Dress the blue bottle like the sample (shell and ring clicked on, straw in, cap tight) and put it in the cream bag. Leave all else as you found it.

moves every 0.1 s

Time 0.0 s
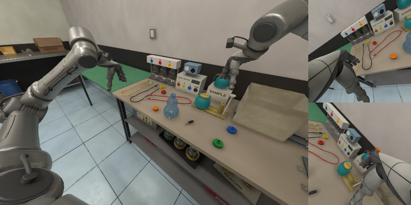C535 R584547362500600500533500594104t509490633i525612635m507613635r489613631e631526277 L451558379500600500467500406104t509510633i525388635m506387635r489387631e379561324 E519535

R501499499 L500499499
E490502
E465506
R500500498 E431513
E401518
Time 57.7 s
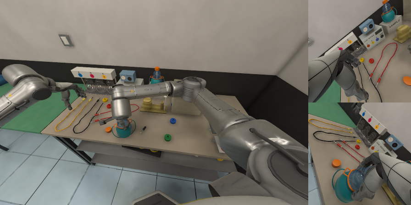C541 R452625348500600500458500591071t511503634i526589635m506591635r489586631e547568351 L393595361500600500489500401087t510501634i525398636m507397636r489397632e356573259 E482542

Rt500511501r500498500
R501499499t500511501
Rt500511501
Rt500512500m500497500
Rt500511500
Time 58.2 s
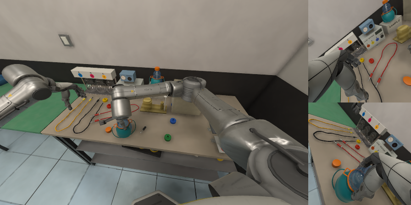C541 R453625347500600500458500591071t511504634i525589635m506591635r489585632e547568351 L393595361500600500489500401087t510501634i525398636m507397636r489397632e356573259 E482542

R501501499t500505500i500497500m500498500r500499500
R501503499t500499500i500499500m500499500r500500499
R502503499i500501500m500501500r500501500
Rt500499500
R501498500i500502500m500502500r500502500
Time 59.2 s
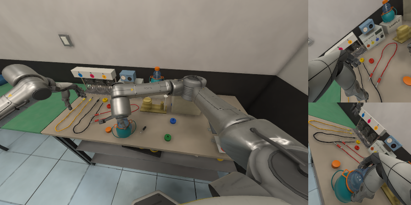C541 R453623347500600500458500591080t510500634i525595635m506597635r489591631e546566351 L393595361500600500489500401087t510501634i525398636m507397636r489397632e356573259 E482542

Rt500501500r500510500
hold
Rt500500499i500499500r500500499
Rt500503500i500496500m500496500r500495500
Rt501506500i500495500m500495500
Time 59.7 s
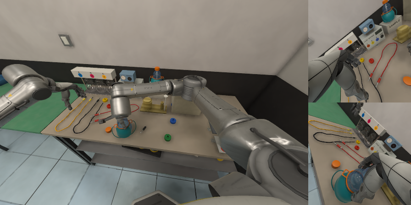C541 R453623347500600500458500591078t511502634i525596635m506597635r489595631e546566351 L393595361500600500489500401087t510501634i525398636m507397636r489397632e356573259 E482542

Rt501509501i500495500m500495500r500494500
Rt501505500i500495500m500495500r500495500
Rt501504500i500495500m500495500
Rt501503500
Rt499500500i500499500m501500500
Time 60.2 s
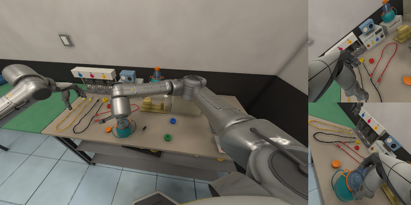C541 R453623347500600500458500591063t512510634i525589635m506590635r489590631e546566351 L393595361500600500489500401087t510501634i525398636m507397636r489397632e356573259 E482542

Rt500507500i500496500m500498500
Rt500501500i500499500m500499500
Rt500503500i500498500
R501502500i500502500
R501507499
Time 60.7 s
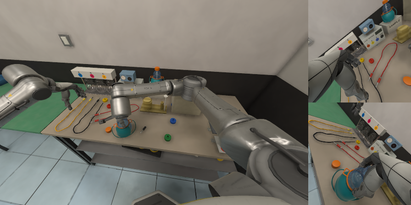C541 R452623348500600500458500591060t512513634i525588635m506589635r489590631e546566351 L393595361500600500489500401087t510501634i525398636m507397636r489397632e356573259 E482542

R502511499
R502514499
R502517499e501515497
R502521499
R502522499t500501500
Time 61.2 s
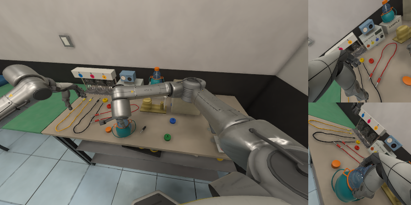C541 R452625349500600502458498591061t512512633i525589635m506588633r489590631e546569352 L392594362500600500489500401087t510501634i525398636m507397636r489397632e356573260 E482542

Rm501501504
R502522498m501502505
R503522498t500502501i500499500
Ri500501500m501504505r500501500
R503513498t500498501i500505500m501509505r500504500
R503500498t499494501i500509500m501514505r500508500
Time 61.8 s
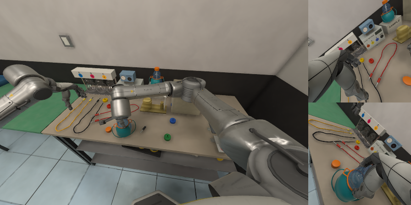C541 R452624349500600502459498591063t512511634i525592635m506588634r489592631e546568352 L392595362500600500489500401087t510501634i525398636m507397636r489397632e356573260 E482542

R502494498t498488501i500511500m501520505r500510500
Rt498488500i500508500m501520502r500509500
Rt499494499m500507499
R502498498t500499499m499496498
Rm499492498
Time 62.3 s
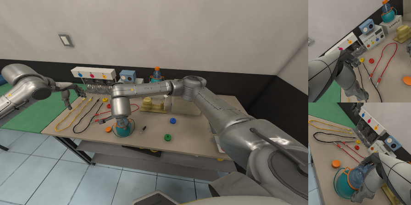C541 R453623347500600500458500591088t510500634i525602635m507606636r489602631e546567351 L393594361500600500489500401087t510501634i525398636m507397636r489397632e356573259 E482542

R501501500
R501504500
R501507499
R501506499
hold
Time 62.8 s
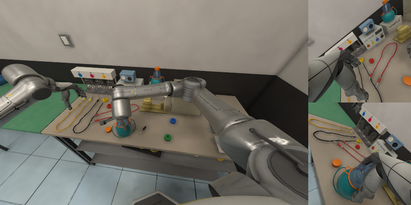C541 R453625347500600500458500591086t510500634i525602635m506602636r489602631e547568351 L393594361500600500489500401087t510501634i525398636m507397636r489397632e356573259 E482542

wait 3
R501501499t501504500i500497500m500497500r500497500
Rt501506500i500495500m500495500r500495500
R502501499t501506500i500495500r500495500
Rt501506500i500495500m500495500r500495500
Rt501506501i500495500m500495500r500495500
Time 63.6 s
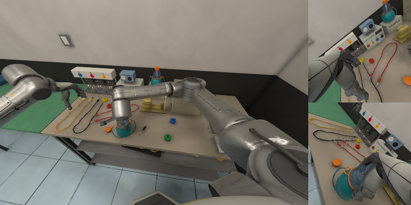C541 R453626347500600500458500591074t511506634i525596635m506597636r489597631e547568351 L393594361500600500489500401087t510501634i525398636m507397636r489397632e356573259 E482542

Rt500501500i500495500m500495500r500495500
Rt500504500i500499500m500500499r500496500
Rt500509500i500497500m500500499
Rt501515500i500495500m500499500
Rt501513500m500497500
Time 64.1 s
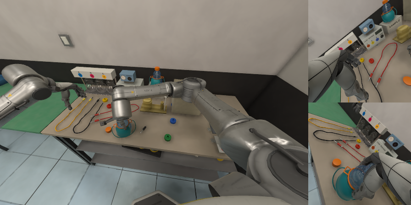C541 R453626347500600500458500591071t512509634i525596635m506597635r489591631e547568351 L393594361500600500489500401087t510501634i525398636m507397636r489397632e356573259 E482542

Rt500512499i499492500m500495500r500499500
Rt500511500
R501499500t500511500
R501497500t500511500
R501496499t500512499
R501496499t500512499
Rt500512499
